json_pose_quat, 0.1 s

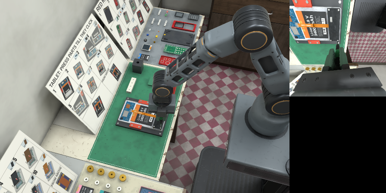R 443 85 115, 0 0 -100, -98 -22 0, 13. Base. Camera 294 742 1121, 19 -57 -80, -96 -30 -1
{"arm": {"position": [0.443, 0.085, 0.115], "rotation": [0.000, 0.781, -0.624, 0.000], "gripper": 0.013}, "base": [0.000, 0.000, 0.000]}

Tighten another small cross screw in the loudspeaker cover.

{"arm": {"rotation": [0.000, 0.835, -0.550, 0.000], "gripper": 0.007}}
